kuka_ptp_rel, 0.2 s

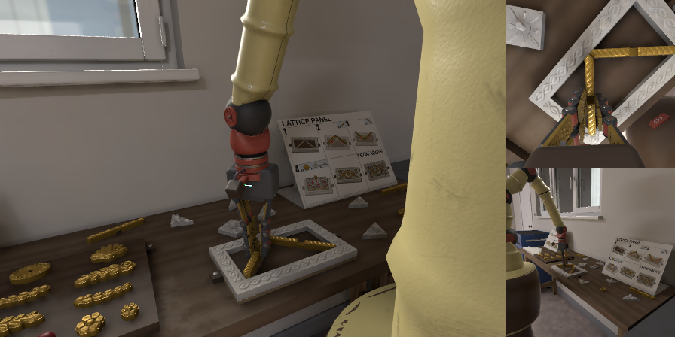R joints -14 0 37 116 -6 25 59, 427 84 847, 5 -4 -100, -64 -77 0, 13. Torso joints 164. Base. Camera -51 256 1160, 91 -32 -27, -35 -94 -5

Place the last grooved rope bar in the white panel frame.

PTP_REL {A1 0.75, A2 0.76, A3 0.02, A4 -0.41, A5 2.53, A6 0.10, A7 -3.01}
GRIP(0.4)
